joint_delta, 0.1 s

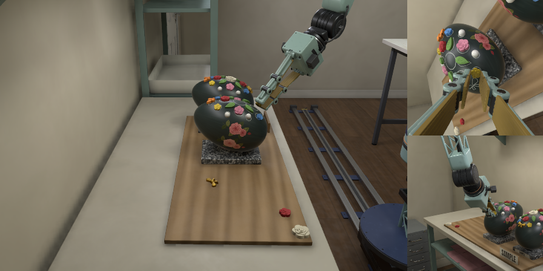R joints -15 33 128 152 33 -85, 809 303 1048, 63 44 -64, -46 -45 -76, 20. Torso joints 149. Base. Camera 966 1412 1446, 3 -90 -43, -100 -3 -1

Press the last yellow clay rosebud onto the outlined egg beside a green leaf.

R497506495505500497495
